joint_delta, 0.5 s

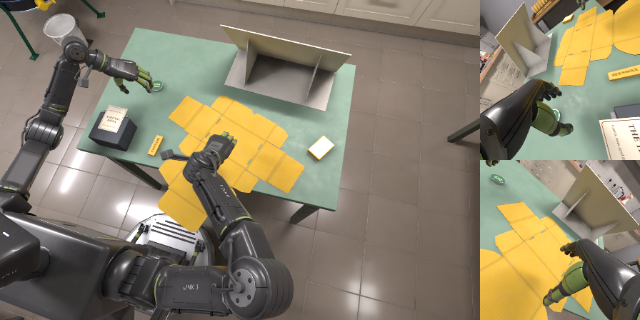R joints -19 129 22 131 80 -46 71, 422 -253 133, 0 0 -100, 100 0 0, 96, tips 15 -12 123, 21 106 124, 4 106 125, -13 107 122, -28 104 102. L joints 70 19 -32 66 70 -95 -37, 596 120 111, -1 0 -100, -36 93 1, 69, tips 15 -9 125, 21 -91 126, 4 -95 125, -12 -96 122, -27 -95 107. Torso joints 293. Base. Camera 172 -436 909, 31 13 -94, 28 -96 -4

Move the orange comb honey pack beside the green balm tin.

R501500500501500500500500 L571441480300572421196512t500510499i500496499m500500500r500500500l500498499
